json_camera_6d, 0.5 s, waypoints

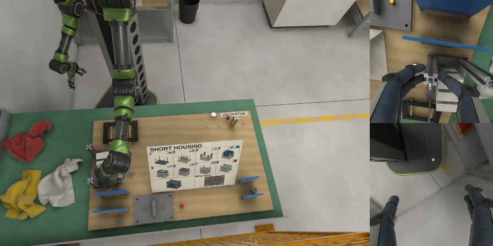R -727 -299 1619, -7 41 91, -41 82 -40, 126, tips 0 -75 146, 12 74 147, -12 74 147. L -327 249 1085, -3 41 91, -99 13 -9, 21, tips 0 18 146, 12 -20 147, -12 -19 146. Base. Camera 2075, 7 -41 -91
{"right": {"position": [-0.727, -0.299, 1.619], "rotation": [0.908, 0.403, -0.116, -0.414, 0.818, -0.399], "gripper": 0.126, "thumb": [0.000, -0.075, 0.146], "index": [0.012, 0.074, 0.147], "middle": [-0.012, 0.074, 0.147]}, "left": {"position": [-0.327, 0.249, 1.085], "rotation": [0.151, 0.902, -0.404, -0.988, 0.126, -0.089], "gripper": 0.021, "thumb": [0.000, 0.018, 0.146], "index": [0.012, -0.020, 0.147], "middle": [-0.012, -0.019, 0.146]}, "base": [0.000, 0.000, 0.000]}

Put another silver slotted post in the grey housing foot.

{"right": {"position": [-0.727, -0.299, 1.619], "rotation": [0.908, 0.403, -0.115, -0.414, 0.818, -0.399], "gripper": 0.126, "thumb": [0.000, -0.075, 0.146], "index": [0.012, 0.074, 0.147], "middle": [-0.012, 0.074, 0.147]}, "left": {"position": [-0.327, 0.250, 1.085], "rotation": [0.151, 0.902, -0.404, -0.988, 0.127, -0.088], "gripper": 0.054, "thumb": [0.000, 0.036, 0.146], "index": [0.012, -0.034, 0.147], "middle": [-0.012, -0.034, 0.146]}, "base": [0.000, 0.000, 0.000]}
